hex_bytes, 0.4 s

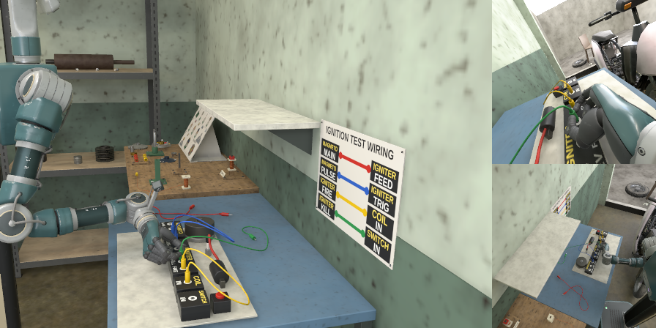R -152 524 1083, 84 49 -23, -23 -6 -97, 1, tips 19 34 107, 19 57 107, 7 45 62, -10 43 56, -22 42 51. Base. Camera 584, 0 25 97, 100 -2 0

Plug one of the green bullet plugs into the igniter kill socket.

800800800800800800F757F46F28A97CB8F8899800800800800800800800800800800800800
